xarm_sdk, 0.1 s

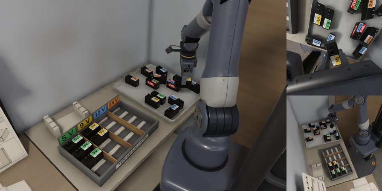R 254 -306 149, -1 0 -100, 40 -92 0, 31. Base. Camera 53 535 705, 34 -71 -62, -89 -46 3
arm.set_servo_cartesian([254.4, -305.7, 149.3, -179.9, 0.5, 23.4])
arm.set_gripper_position(240)
base.move(0.0, 0.0, 0.0)

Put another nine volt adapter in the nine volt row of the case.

arm.set_servo_cartesian([276.2, -246.7, 150.1, -179.6, 0.0, 31.9])
arm.set_gripper_position(170)
base.move(-0.1, 0.1, 0.0)
